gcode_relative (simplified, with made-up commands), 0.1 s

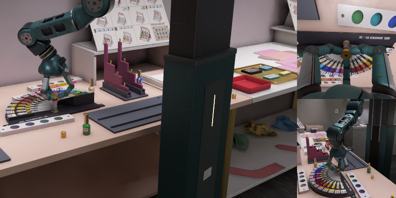R 383 144 59, 1 -1 -100, 66 75 0, 22, tips 0 -20 135, 16 9 135, -16 9 135. Base. Camera -741 1040 564, 58 -74 -33, -78 -63 4

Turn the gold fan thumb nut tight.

G91 G1 X0.0 Y0.0 Z0.0 A-0.2 B-0.1 C-12.0 S6.8
